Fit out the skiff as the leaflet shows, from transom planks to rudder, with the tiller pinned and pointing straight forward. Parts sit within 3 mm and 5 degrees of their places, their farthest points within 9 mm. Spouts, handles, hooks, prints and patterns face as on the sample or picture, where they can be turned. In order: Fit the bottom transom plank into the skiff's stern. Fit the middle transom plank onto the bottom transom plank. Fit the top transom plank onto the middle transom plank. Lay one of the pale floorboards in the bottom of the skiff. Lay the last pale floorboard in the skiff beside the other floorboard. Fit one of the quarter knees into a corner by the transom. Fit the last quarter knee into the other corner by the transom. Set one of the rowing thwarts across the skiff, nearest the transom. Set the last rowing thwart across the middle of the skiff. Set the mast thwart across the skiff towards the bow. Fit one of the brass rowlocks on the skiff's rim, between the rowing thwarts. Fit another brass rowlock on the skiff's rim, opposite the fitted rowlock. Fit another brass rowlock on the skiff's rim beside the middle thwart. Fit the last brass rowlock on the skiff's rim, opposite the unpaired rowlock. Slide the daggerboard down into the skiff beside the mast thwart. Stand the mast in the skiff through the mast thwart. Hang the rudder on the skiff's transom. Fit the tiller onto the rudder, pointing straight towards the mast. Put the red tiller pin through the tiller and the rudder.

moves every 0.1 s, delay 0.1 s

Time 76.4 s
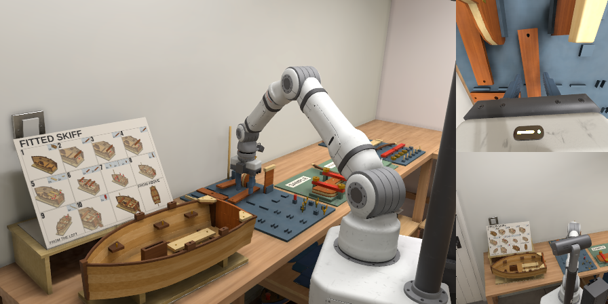C518 R525671647500600500582500443045e558555581

R500506500
R500503499
hold
hold
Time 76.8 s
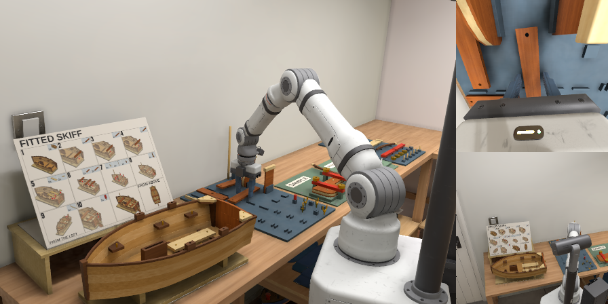C518 R525674647500600500582500443045e558557582

R500499500500499500460
R500499500500499500460
R500500500500500500460
R500500500500500500460
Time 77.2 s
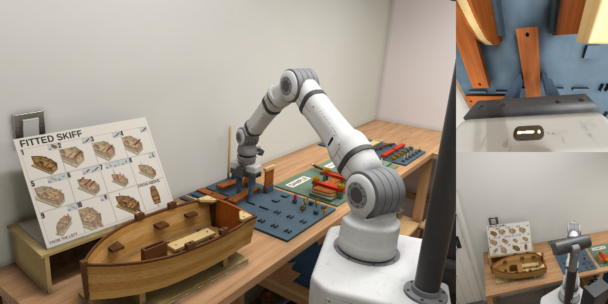C518 R525674647500600500583500444037e558557582

R500500500500500500466
hold
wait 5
R500495500
R499489499500501500500
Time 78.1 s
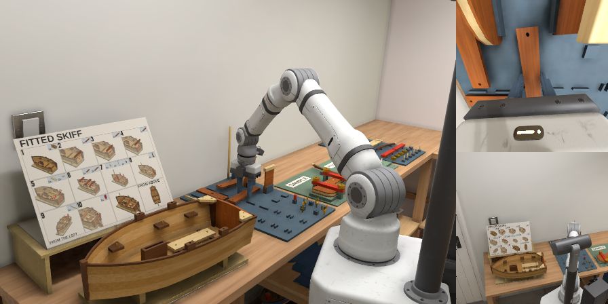C518 R525673647500600500583500444033e558557582

R493479491500506500500
R485472481500512500500
R478467472500516500500
R475466466500519500500
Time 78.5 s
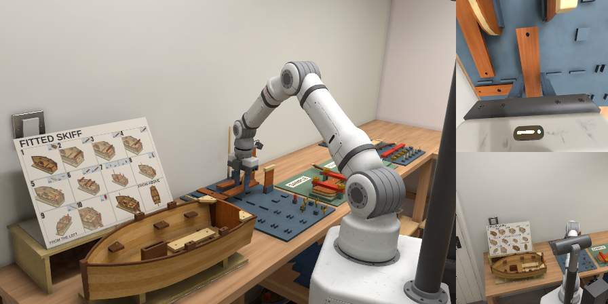C518 R520664641500600501575500434033e557551577

R475467462499520500500
R476468460499519500500
R477469458499519500500
R478470457499520500500
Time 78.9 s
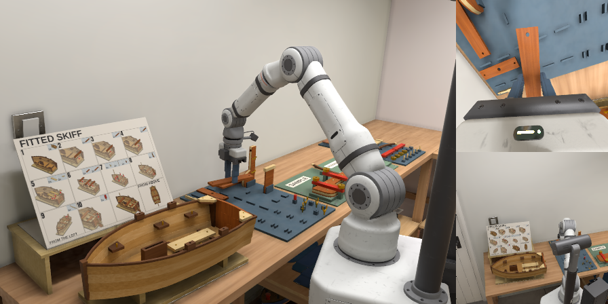C518 R510650625500600501553500415033e555540565

R480471456500520500500
R481472455500519500500
R482473453499519500500
R484474452499520500500
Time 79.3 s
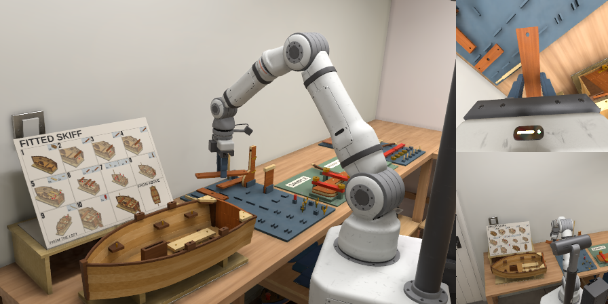C518 R501638606500600501527501404033e555530550

R486476452499520500500
R488477450499520500500
R489479449499519500500
R491481448500519500500
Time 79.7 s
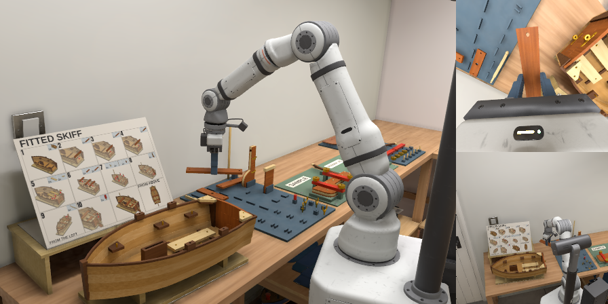C518 R495628584501600500497500400033e558522537

R493485447500520500500
R495488445499520500500
R497494444499519500500
R500501445499519500500
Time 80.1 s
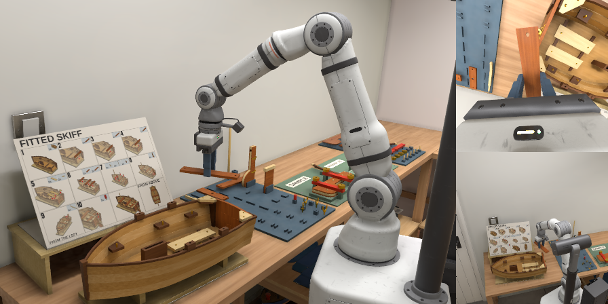C518 R493622561501600500469501405033e563517524

R503513448499520500500
R504525453499520500500
R504537465500519500500
R504543477500518500500
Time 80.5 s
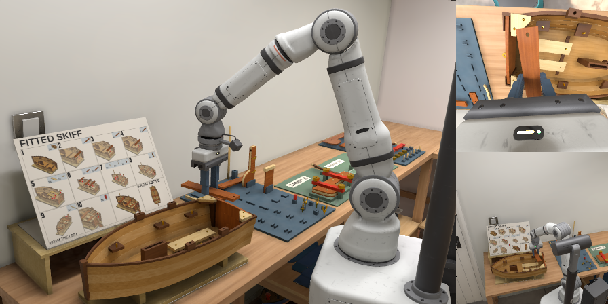C518 R494629540501600500443501418033e565515517

R503536489499513500500
R501525496499508501500
R500514499500504501500
R501508500
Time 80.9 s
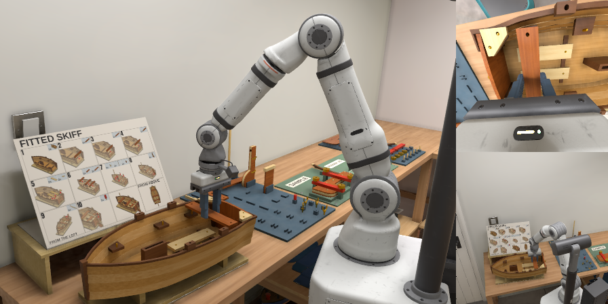C518 R495643535500600499430500429033e557518517

hold
hold
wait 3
R500501500
R500503500
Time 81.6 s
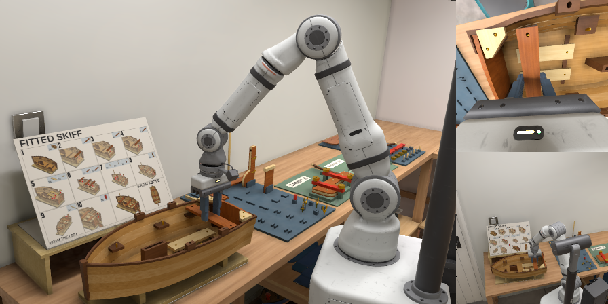C518 R495644535500600500430500429033e556518517

R500505500
R499506501
R500506500
R500506500
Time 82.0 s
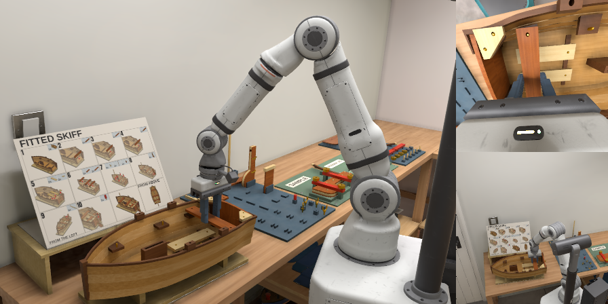C518 R495646535500600500430500429033e554519518

R500505500
R500503500
hold
hold
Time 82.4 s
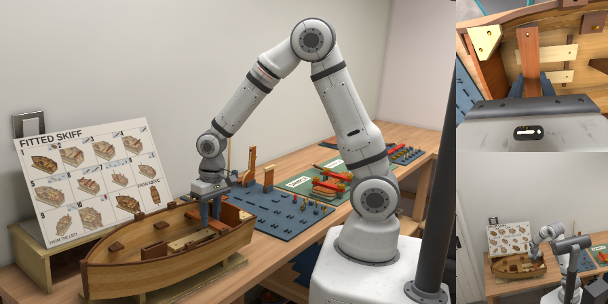C518 R494648535501600500430500429033e553520518

R500500500500500500512
hold
hold
hold
hold
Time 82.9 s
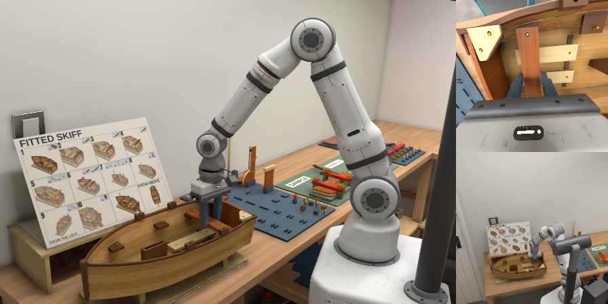C518 R495648535501600500430500429042e553520518

hold
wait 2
R500494500
R500486502500499500500
R497475509500494500500
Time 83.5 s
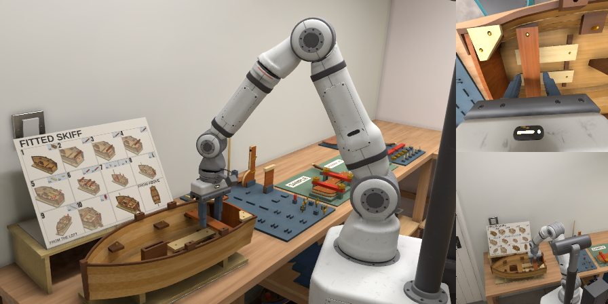C518 R494648535501600500430500429045e553520518

R495469519500489500500
R492471533500485500500
R490477545501484501500
R490485552501483501500
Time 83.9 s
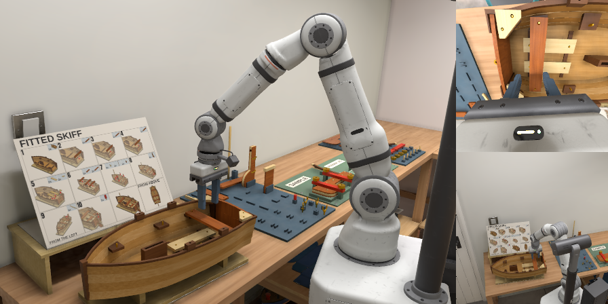C518 R492636543500600500441500420045e559517519

R492490555501483500500
R494495556501483500500
R495498556501482501500
R498500556501482501500
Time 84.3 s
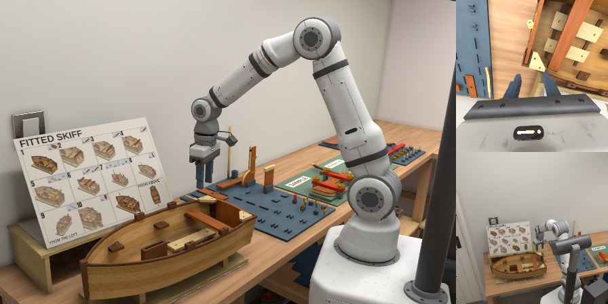C518 R489631567499600500462500407045e556520528

R499502556501483501500
R501504556501483501500
R502506555501483501500
R504507555501483501500
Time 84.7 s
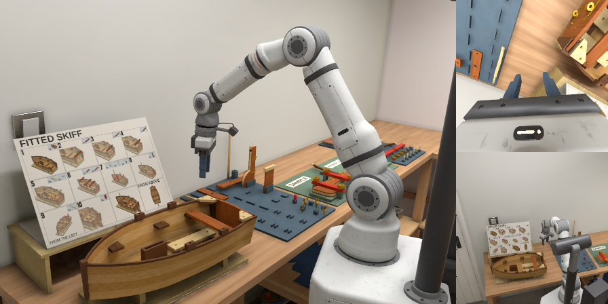C518 R488632591498600500488500401045e552526541

R506508555501483501500
R508510555500482501500
R509511554500482501500
R510513553501483501500
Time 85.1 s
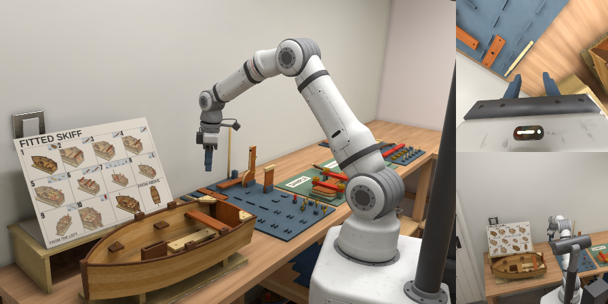C518 R491635614496600499514500401045e550535554

R511514552501483501500
R513516552501483500500
R515517551500483500500
R516519550500483501500
